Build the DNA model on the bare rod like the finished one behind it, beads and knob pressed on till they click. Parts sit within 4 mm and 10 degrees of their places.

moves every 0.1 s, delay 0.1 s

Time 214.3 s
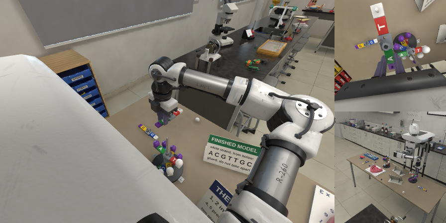C543 R497611351500600500566500424021e572558303 E544543

R497490486500520500500
R497490485500520500500
R497490486500520500500
R497491486499521500500
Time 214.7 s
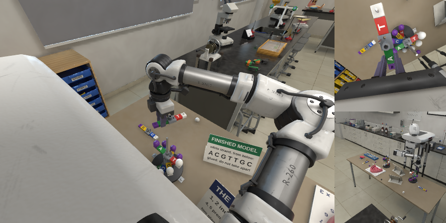C543 R496607345500600500541500409021e573553300 E544543

R497491487499521500500
R496492487500520500500e500490495
R497493488500519499500
R497495488499519499500
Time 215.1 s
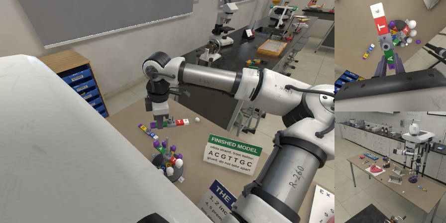C543 R494603339500600500513500401021e573548298 E544543

R498497491499517500500
R498499494500514500500
R499501496500510500500
R500502498500506500500
